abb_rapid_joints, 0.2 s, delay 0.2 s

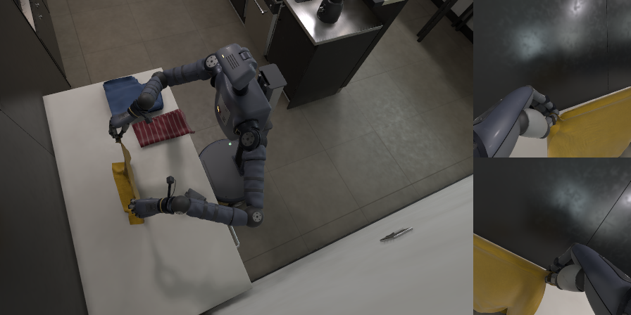R joints 60 24 -47 110 22 -81 58, 623 -45 1061, 40 25 -88, 91 1 41, 0, tips 15 44 125, 22 51 126, 4 49 126, -12 47 122, -28 49 109. L joints 52 67 -41 105 71 -39 38, 621 277 1058, 36 -50 -79, -91 -1 -41, 0, tips 15 -50 120, 23 -59 126, 5 -58 126, -13 -52 122, -28 -53 109. Torso joints 659. Base. Camera 482 687 2252, -26 -34 -90, -91 39 11
T_ROB_R: MoveAbsJ [59.5,24.0,-47.2,110.1,21.7,-80.9,58.2], vmax, fine, tool0;
T_ROB_R: g_MoveTo 0.0;
T_ROB_R: Set_thumb [15.3,44.1,125.2];
T_ROB_R: Set_index [22.5,51.3,126.0];
T_ROB_R: Set_middle [3.8,49.4,126.1];
T_ROB_R: Set_ring [-12.3,47.1,121.7];
T_ROB_R: Set_little [-28.0,49.0,109.3];
T_ROB_L: MoveAbsJ [51.6,66.6,-41.2,105.2,70.7,-38.7,38.1], vmax, fine, tool0;
T_ROB_L: g_MoveTo 0.0;
T_ROB_L: Set_thumb [15.2,-50.3,119.8];
T_ROB_L: Set_index [22.5,-58.8,125.7];
T_ROB_L: Set_middle [4.9,-57.6,125.5];
T_ROB_L: Set_ring [-12.6,-51.6,121.8];
T_ROB_L: Set_little [-27.8,-53.1,109.4];
Set_torso [659.4];
Set_base [0.0,0.0,0.0];

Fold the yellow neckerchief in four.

T_ROB_R: MoveAbsJ [55.8,25.4,-47.5,115.8,21.6,-84.5,60.5], vmax, fine, tool0;
T_ROB_R: g_MoveTo 0.3;
T_ROB_R: Set_thumb [21.3,89.8,97.5];
T_ROB_R: Set_index [17.2,23.2,110.9];
T_ROB_R: Set_middle [5.5,35.3,117.5];
T_ROB_R: Set_ring [-12.2,47.1,121.7];
T_ROB_R: Set_little [-27.9,48.9,109.3];
T_ROB_L: MoveAbsJ [46.9,71.7,-41.2,111.2,69.4,-37.6,43.0], vmax, fine, tool0;
T_ROB_L: g_MoveTo 0.3;
T_ROB_L: Set_thumb [20.3,-78.1,101.7];
T_ROB_L: Set_index [19.3,-33.6,113.7];
T_ROB_L: Set_middle [5.1,-45.5,119.5];
T_ROB_L: Set_ring [-12.6,-51.8,121.8];
T_ROB_L: Set_little [-27.8,-53.6,109.5];
Set_base [-0.1,0.0,0.0];
